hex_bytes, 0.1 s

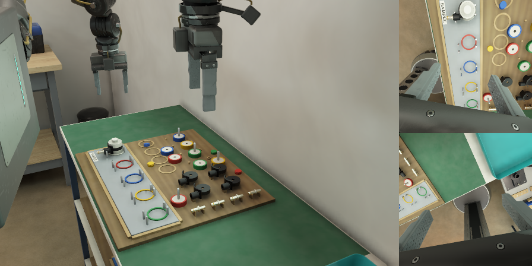R 0 231 674, 0 100 0, 21 0 -98, 110. L -291 416 1246, 0 100 -1, 99 0 16, 76. Base. Camera 1539, -1 42 91, 100 1 0

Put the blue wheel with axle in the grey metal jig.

8008008008008008000008457308DC8138029EDAC9800800800
